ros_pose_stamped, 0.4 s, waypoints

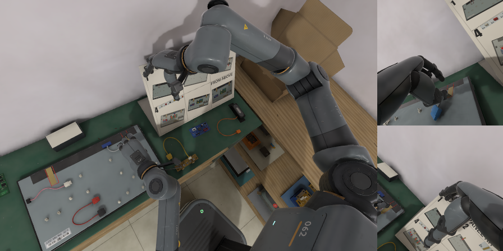R 602 -146 275, 0 0 -100, 100 0 0, 96, tips 17 -13 122, 29 106 124, 6 107 125, -18 107 121. L 597 1 52, 59 -13 -80, -81 -2 -59, 8, tips 18 -31 122, 25 -68 125, 6 -44 75, -13 -40 67. Base. Camera 367 117 733, 17 -43 -89, -72 -67 18
right_pose: {position: {x: 0.6018, y: -0.1460, z: 0.2746}, orientation: {x: -0.707, y: -0.707, z: 0.000, w: 0.000}}
right_gripper: {position: 0.0960}
right_thumb: {thumb_x: 0.0168, thumb_y: -0.0127, thumb_z: 0.1219}
right_index: {index_x: 0.0291, index_y: 0.1059, index_z: 0.1235}
right_middle: {middle_x: 0.0056, middle_y: 0.1070, middle_z: 0.1246}
right_ring: {ring_x: -0.0180, ring_y: 0.1068, ring_z: 0.1211}
left_pose: {position: {x: 0.5968, y: 0.0013, z: 0.0520}, orientation: {x: -0.661, y: 0.680, z: -0.266, w: 0.172}}
left_gripper: {position: 0.0085}
left_thumb: {thumb_x: 0.0179, thumb_y: -0.0312, thumb_z: 0.1219}
left_index: {index_x: 0.0255, index_y: -0.0684, index_z: 0.1246}
left_middle: {middle_x: 0.0056, middle_y: -0.0438, middle_z: 0.0748}
left_ring: {ring_x: -0.0131, ring_y: -0.0404, ring_z: 0.0667}
base: {forward: 0.0000, left: 0.0000, turn_left: 0.000}

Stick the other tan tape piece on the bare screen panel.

right_pose: {position: {x: 0.6024, y: -0.1461, z: 0.2742}, orientation: {x: -0.707, y: -0.707, z: 0.000, w: 0.000}}
left_pose: {position: {x: 0.5982, y: 0.0014, z: 0.0506}, orientation: {x: -0.661, y: 0.679, z: -0.267, w: 0.174}}
left_gripper: {position: 0.0130}
left_thumb: {thumb_x: 0.0171, thumb_y: -0.0261, thumb_z: 0.1230}
left_index: {index_x: 0.0254, index_y: -0.0686, index_z: 0.1246}
left_middle: {middle_x: 0.0056, middle_y: -0.0439, middle_z: 0.0744}
left_ring: {ring_x: -0.0132, ring_y: -0.0401, ring_z: 0.0666}
